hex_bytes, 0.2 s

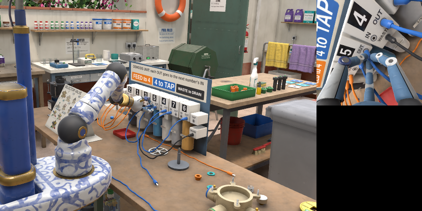R -24 533 1914, 74 34 58, -27 94 -21, 7, tips 0 -12 146, 10 6 147, -9 6 147. Base. Camera 741, 1 26 97, 100 -4 0

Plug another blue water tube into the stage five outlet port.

8107E483A800800800E448008747AA7757AA7718897AC7777FC7FF802
